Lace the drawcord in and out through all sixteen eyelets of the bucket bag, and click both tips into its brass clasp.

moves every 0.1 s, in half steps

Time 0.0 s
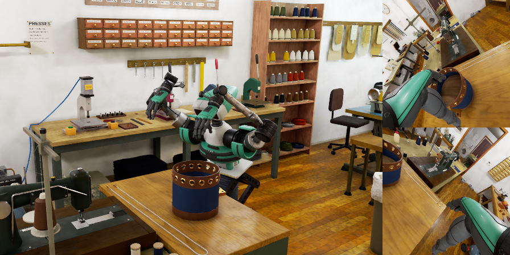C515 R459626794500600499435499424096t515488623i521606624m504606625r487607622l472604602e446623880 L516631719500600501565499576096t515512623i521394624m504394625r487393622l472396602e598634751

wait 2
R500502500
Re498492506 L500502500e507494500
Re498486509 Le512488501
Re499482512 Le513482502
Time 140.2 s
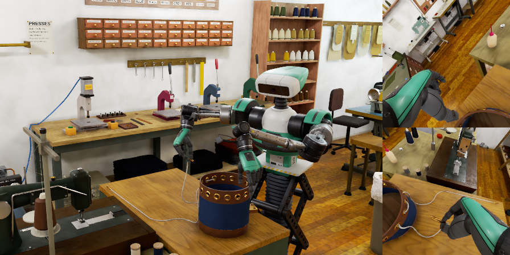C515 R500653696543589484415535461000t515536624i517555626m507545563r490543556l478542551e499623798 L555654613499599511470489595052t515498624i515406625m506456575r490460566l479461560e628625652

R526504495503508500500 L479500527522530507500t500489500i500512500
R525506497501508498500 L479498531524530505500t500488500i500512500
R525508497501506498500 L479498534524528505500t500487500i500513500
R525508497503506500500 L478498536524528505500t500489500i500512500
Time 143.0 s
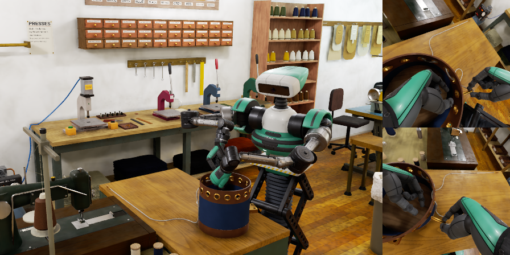C515 R537667689539588471408537490000t515536624i517555626m507545563r490543556l478542551e500627779 L538668666536552577578438506008t515470625i515437625m506456574r490460566l479461560e618641660

L500500500
hold
hold
hold
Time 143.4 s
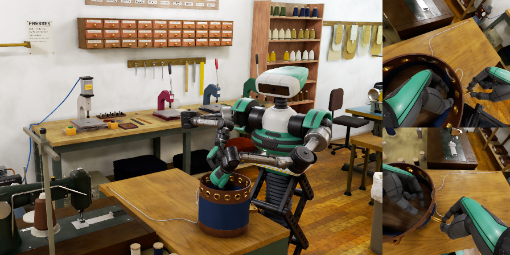C515 R537667689539588471408537490000t515536624i517555626m507545563r490543556l478542551e500627779 L538668666536552577578438506008t515470625i515437625m506456574r490460566l479461560e618641660

hold
hold
hold
hold
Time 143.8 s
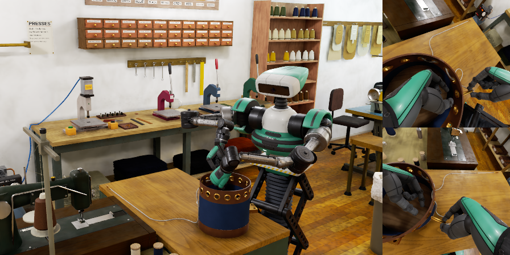C515 R537667689539588471408537490000t515536624i517555626m507545563r490543556l478542551e500627779 L538668666536552577578438506008t515470625i515437625m506456574r490460566l479461560e618641660

R500500497502506501500 L502500501
R500500493502512501500 L500502503
R502500484502510501500 L502502504
R501500478502506501500 L502502507
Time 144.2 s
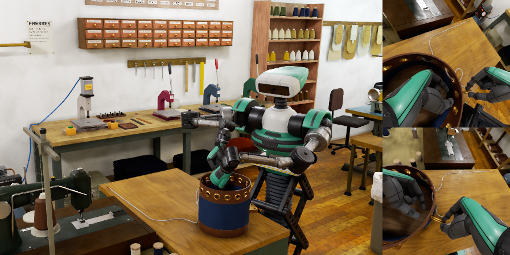C515 R537667686536588470407537496000t515536624i517555626m507545563r490543556l478542551e500627776 L538669667536552577578438506008t515470625i515437625m506456574r490460566l479461560e618641660

R502500474 L503502510
R502500474 L502502511
R502498474t503510497i501490497 L502502511
R503498477 L501502508
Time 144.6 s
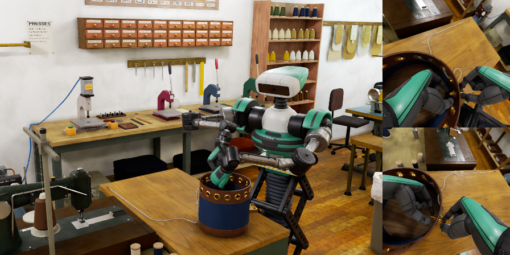C515 R537667681536588470407537497000t516537624i516555626m507545563r490543556l478542551e502627770 L539669669536552577578438506008t515470625i515437625m506456574r490460566l479461560e619643659

R502500487
L502500501
hold
hold
hold
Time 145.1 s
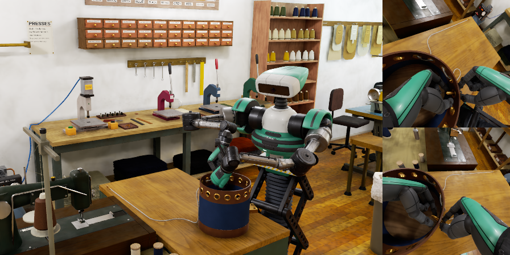C515 R537667680536588470407536497000t517537624i516555626m507545563r490543556l478542551e502627769 L539669670536552577578438506008t515470625i515437625m506456574r490460566l479461560e619643659

L497502500504506501500
Rt501510496i502489496 L493502502510512500500
L490502503513514500500
L492502501510512500500
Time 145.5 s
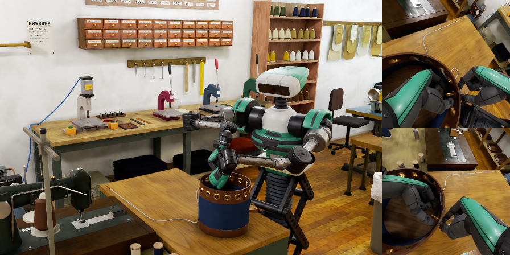C515 R537667680536588470407536497000t517537624i516555626m507545563r490543556l478542551e502627769 L538670670541548578578438497008t515470625i515437625m506456574r490460566l479461560e615641662

L497502500506508499500
hold
Rt500510497
hold
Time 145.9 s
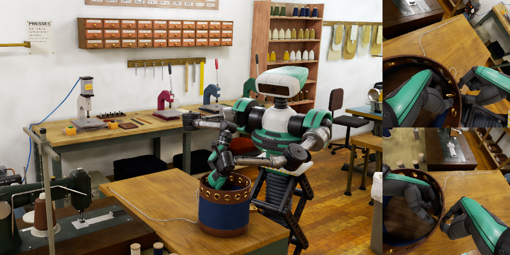C515 R537667680536588470407536497000t517536624i516555626m507545563r490543556l478542551e502627769 L537670670544545578578438493008t515470625i515437625m506456574r490460566l479461560e612640664

hold
hold
L502500501t500493500i501505500
L504500501
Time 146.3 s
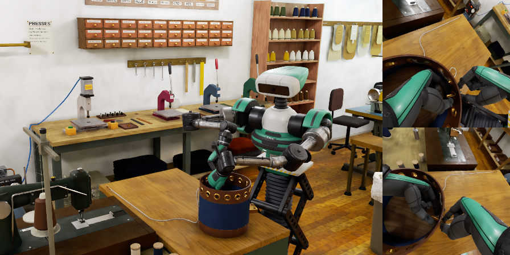C515 R537667680536588470407537497000t516536624i516555626m507545563r490543556l478542551e502627769 L538670670544546578578437493007t515469625i515438625m506456574r490460566l479461560e612640664

L504498501
Lt500499499i500505500
Li500504500
hold
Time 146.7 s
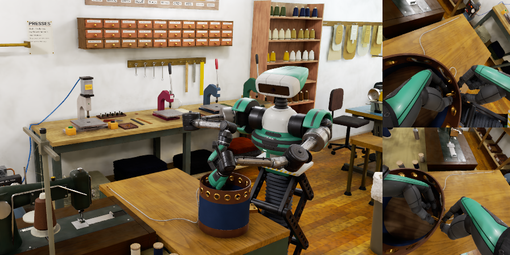C515 R537667680536588470407536497000t516536624i516555626m507545563r490543556l478542551e502627769 L538670670543546578578438493001t515465624i516443626m506456574r490460566l479461560e613640663

Lt500493498i500503498l500500499
Lt501488497i501506497m500500497r500500497l501500497
hold
Li501507498m500500497r500500497
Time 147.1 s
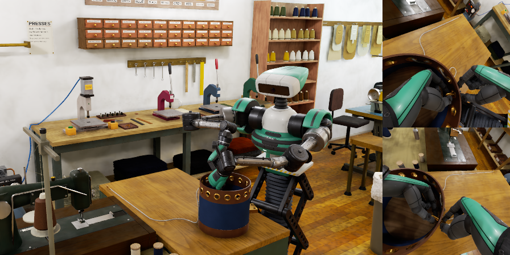C515 R537667680536588470407536497000t516536624i516555626m507545563r490543556l478542551e502627769 L538670670543546578578437493000t515463624i516444625m506456573r490460565l479461558e613640663

Li501508497m500500497r500500497l501499497
Li501509497m500500497r500500497
Lt500494499i501507498m500500498r500500498l500500499
Lt500498499i500502499m500500501r500500501l500501501
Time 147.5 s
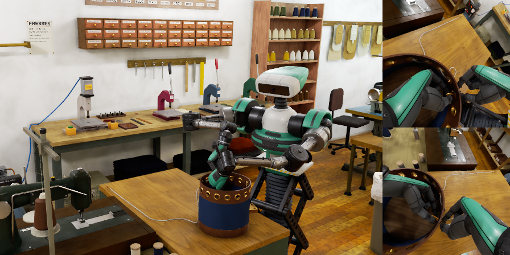C515 R537667680536588470407536497000t516536624i516555626m507545563r490543556l478542551e502627769 L538670670543546578578437493000t515463624i516444625m506456569r490460561l479460555e613640663

Lt500500499i500499500m500500502r500500502
Lt500501499i500498500l500500502
Lt500501500i500498500l500500501
Lt500502500i499497500
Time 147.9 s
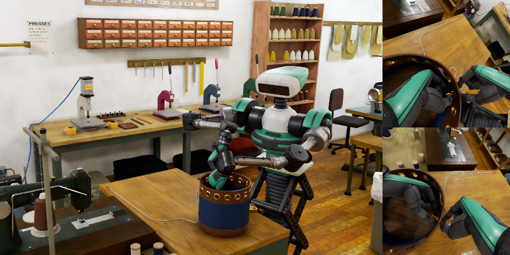C515 R537667680536588470407536497000t516536624i516555626m507545563r490543556l478542551e502627769 L538670670543546578578437493001t515465624i516442625m506456571r490460563l479461557e613640663

hold
hold
Li500499500
hold
Rt500510497
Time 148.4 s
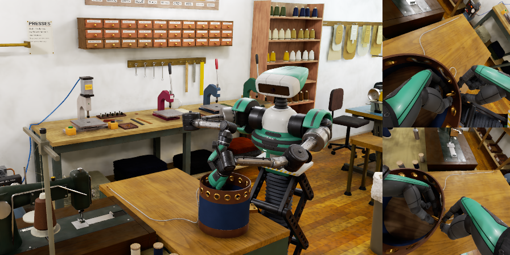C515 R537667680536588470407536497000t516536624i516555626m507545563r490543556l478542551e502627769 L538670670543546578578437493004t515466624i516440625m506456571r490460563l479461557e613640663

Lt500499500i500502500m500500503r500500503l500500503
Lt500497500i500504500
L502500501
Lt500497500i501504500
